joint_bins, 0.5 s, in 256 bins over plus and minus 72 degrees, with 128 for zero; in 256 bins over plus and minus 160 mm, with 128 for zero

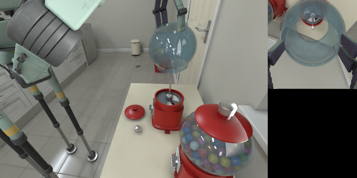R joints 21 113 -59 75 -77 114 -156, 723 196 445, 14 12 -98, -64 77 0, 102. Torso joints 600. Base. Camera 786 -268 520, -34 75 -57, 93 37 -6

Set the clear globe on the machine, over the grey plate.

123 120 107 129 129 122 127 205 127 128 128 128
